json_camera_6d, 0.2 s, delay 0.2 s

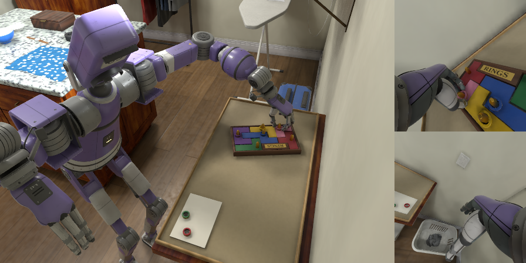R -269 198 632, 5 74 67, 81 37 -47, 96, tips 15 -12 123, 21 106 124, 4 106 125, -13 107 122. L 335 -24 1213, 5 74 67, -90 -25 35, 23, tips 15 -28 125, 25 -66 126, 6 -66 125, -10 -42 56. Base. Camera 854, -5 -74 -67
{"right": {"position": [-0.269, 0.198, 0.632], "rotation": [0.591, -0.559, 0.581, 0.805, 0.365, -0.467], "gripper": 0.096, "thumb": [0.015, -0.012, 0.123], "index": [0.021, 0.106, 0.124], "middle": [0.004, 0.106, 0.125], "ring": [-0.013, 0.107, 0.122]}, "left": {"position": [0.335, -0.024, 1.213], "rotation": [-0.423, 0.623, -0.658, -0.905, -0.248, 0.347], "gripper": 0.023, "thumb": [0.015, -0.028, 0.125], "index": [0.025, -0.066, 0.126], "middle": [0.006, -0.066, 0.125], "ring": [-0.010, -0.042, 0.056]}, "base": [0.000, 0.000, 0.000]}

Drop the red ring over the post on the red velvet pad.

{"right": {"position": [-0.269, 0.198, 0.632], "rotation": [0.591, -0.559, 0.582, 0.805, 0.365, -0.467], "gripper": 0.096, "thumb": [0.015, -0.012, 0.123], "index": [0.021, 0.106, 0.124], "middle": [0.004, 0.106, 0.125], "ring": [-0.013, 0.107, 0.122]}, "left": {"position": [0.325, -0.045, 1.182], "rotation": [-0.427, 0.621, -0.657, -0.903, -0.251, 0.350], "gripper": 0.034, "thumb": [0.015, -0.022, 0.125], "index": [0.024, -0.071, 0.126], "middle": [0.006, -0.071, 0.125], "ring": [-0.010, -0.041, 0.064]}, "base": [0.000, 0.000, 0.000]}
